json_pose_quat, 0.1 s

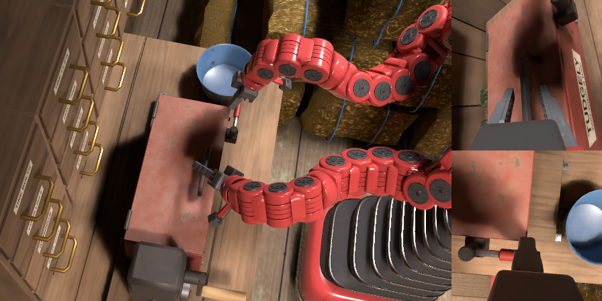R 632 -25 203, 26 1 -96, 0 -100 0, 0. L 671 182 224, 52 -53 -67, -79 0 -62, 34. Camera 634 821 1666, 0 -44 -90, -98 -17 9
{"right": {"position": [0.632, -0.025, 0.203], "rotation": [0.002, -0.991, -0.002, -0.134], "gripper": 0.000}, "left": {"position": [0.671, 0.182, 0.224], "rotation": [0.038, -0.581, 0.705, -0.405], "gripper": 0.034}}

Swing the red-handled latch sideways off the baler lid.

{"right": {"position": [0.634, -0.025, 0.211], "rotation": [0.005, -0.991, -0.004, -0.134], "gripper": 0.040}, "left": {"position": [0.670, 0.181, 0.226], "rotation": [0.039, -0.581, 0.705, -0.406], "gripper": 0.000}}
